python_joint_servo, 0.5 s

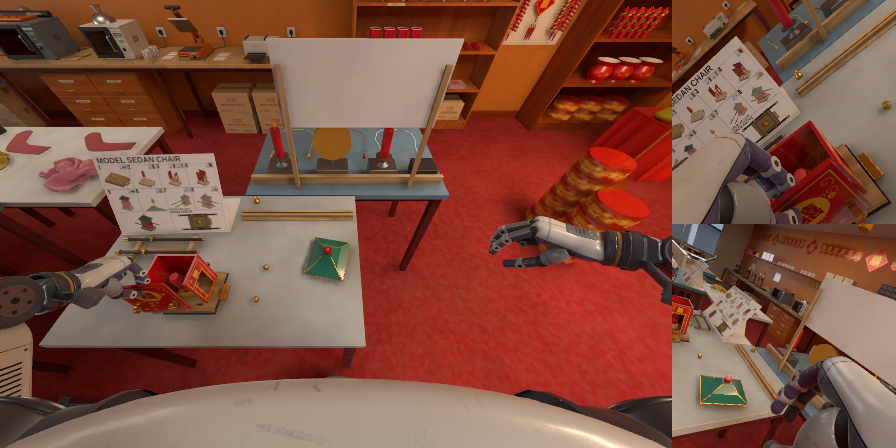R joints -30 53 42 117 116 -72 -42, 370 -351 1118, 11 47 -88, 64 64 42, 23, tips 14 28 125, 24 66 126, 6 66 125, -10 40 66, -21 39 59. L joints -26 31 47 130 55 -85 -8, 336 459 1024, 0 0 -100, -100 0 0, 2, tips 15 -36 124, 23 -54 126, 6 -52 126, -10 -42 58, -22 -41 52. Torso joints 820. Base. Head 0 51. Camera 126 0 1526, 63 0 -78, 0 -100 0
right.servo_j([-0.516, 0.928, 0.728, 2.049, 2.030, -1.253, -0.733])
right.gripper.move(0.023)
right.move_thumb(0.014, 0.028, 0.125)
right.move_index(0.024, 0.066, 0.126)
right.move_middle(0.006, 0.066, 0.125)
right.move_ring(-0.010, 0.040, 0.066)
right.move_little(-0.021, 0.039, 0.059)
left.servo_j([-0.455, 0.549, 0.817, 2.277, 0.951, -1.485, -0.133])
left.gripper.move(0.002)
left.move_thumb(0.015, -0.036, 0.124)
left.move_index(0.023, -0.054, 0.126)
left.move_middle(0.006, -0.052, 0.126)
left.move_ring(-0.010, -0.042, 0.058)
left.move_little(-0.022, -0.041, 0.052)
torso.move(0.820)
base.move(0.000, 0.000, 0.000)
head.move(0.001, 0.895)

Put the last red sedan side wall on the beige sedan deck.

right.servo_j([-0.516, 0.928, 0.729, 2.049, 2.030, -1.254, -0.733])
right.gripper.move(0.024)
right.move_thumb(0.014, 0.027, 0.125)
right.move_little(-0.021, 0.040, 0.059)
left.servo_j([-0.442, 0.506, 0.707, 2.192, 0.860, -1.372, -0.182])
left.gripper.move(0.001)
left.move_thumb(0.014, -0.042, 0.122)
left.move_index(0.023, -0.052, 0.125)
left.move_middle(0.006, -0.049, 0.124)
left.move_little(-0.021, -0.040, 0.053)
